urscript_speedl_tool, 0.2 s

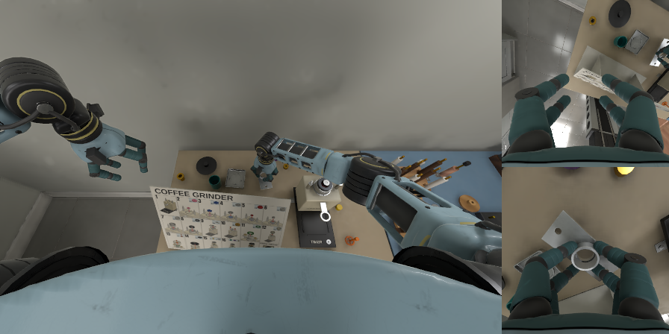R 57 724 349, 0 100 0, 82 0 -57, 21, tips 19 -19 130, 19 19 131, -19 16 130, -19 -16 130. L -296 399 213, 0 100 0, 94 0 35, 44, tips 19 30 131, 19 -30 131, -19 -31 131, -19 30 131. Base. Head 0 62. Camera 1524, 0 88 47, 100 0 0

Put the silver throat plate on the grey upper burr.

speedl(in_tool([0.003, 0.087, -0.218, 0.01, 0.01, -0.48]), a=5) # right
rq_move(243) # right
set_thumb([0.000, 0.021, -0.012]) # right
set_index([0.000, -0.031, -0.023]) # right
set_middle([0.000, -0.028, -0.018]) # right
set_ring([0.000, 0.030, -0.020]) # right
speedl(in_tool([0.000, 0.000, 0.000, 0.00, 0.00, 0.00]), a=5) # left
rq_move(153) # left
set_thumb([0.000, 0.000, 0.000]) # left
set_index([0.000, 0.000, 0.000]) # left
set_middle([0.000, 0.000, 0.000]) # left
set_ring([0.000, 0.000, 0.000]) # left
set_base([0.000, 0.000, 0.00])
set_head([0.00, 0.00])
